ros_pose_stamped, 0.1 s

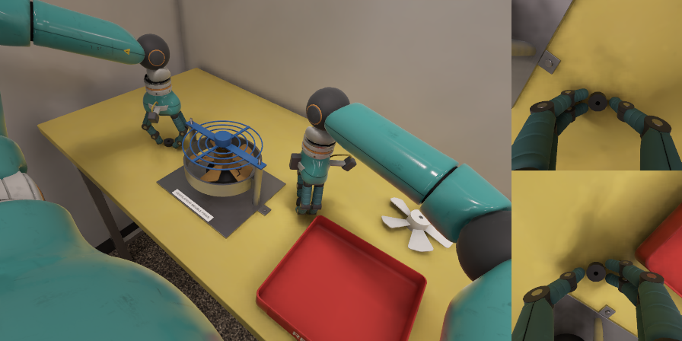R 516 65 17, 0 0 -100, -72 -69 0, 29, tips 0 -26 145, 12 20 146, -12 20 146. L 441 454 18, 1 0 -100, -60 80 0, 29, tips 0 27 145, 12 -20 146, -12 -20 146. Base. Camera 111 -101 488, 58 44 -68, 65 -76 7
right_pose: {position: {x: 0.5155, y: 0.0652, z: 0.0172}, orientation: {x: -0.920, y: 0.391, z: 0.000, w: 0.000}}
right_gripper: {position: 0.0288}
right_thumb: {thumb_x: 0.0000, thumb_y: -0.0258, thumb_z: 0.1453}
right_index: {index_x: 0.0115, index_y: 0.0202, index_z: 0.1464}
right_middle: {middle_x: -0.0115, middle_y: 0.0198, middle_z: 0.1462}
left_pose: {position: {x: 0.4414, y: 0.4535, z: 0.0176}, orientation: {x: -0.316, y: 0.949, z: -0.001, w: 0.003}}
left_gripper: {position: 0.0294}
left_thumb: {thumb_x: 0.0000, thumb_y: 0.0268, thumb_z: 0.1452}
left_index: {index_x: 0.0115, index_y: -0.0199, index_z: 0.1465}
left_middle: {middle_x: -0.0115, middle_y: -0.0196, middle_z: 0.1464}
base: {forward: 0.0000, left: 0.0000, turn_left: 0.000}

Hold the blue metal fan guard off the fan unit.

right_pose: {position: {x: 0.5155, y: 0.0652, z: 0.0262}, orientation: {x: -0.876, y: 0.482, z: 0.000, w: 0.000}}
right_gripper: {position: 0.0422}
right_thumb: {thumb_x: 0.0000, thumb_y: -0.0298, thumb_z: 0.1453}
right_index: {index_x: 0.0115, index_y: 0.0282, index_z: 0.1464}
right_middle: {middle_x: -0.0115, middle_y: 0.0291, middle_z: 0.1461}
left_pose: {position: {x: 0.4414, y: 0.4535, z: 0.0336}, orientation: {x: -0.304, y: 0.953, z: -0.001, w: 0.003}}
left_gripper: {position: 0.0495}
left_thumb: {thumb_x: 0.0000, thumb_y: 0.0338, thumb_z: 0.1452}
left_index: {index_x: 0.0115, index_y: -0.0309, index_z: 0.1465}
left_middle: {middle_x: -0.0115, middle_y: -0.0314, middle_z: 0.1463}
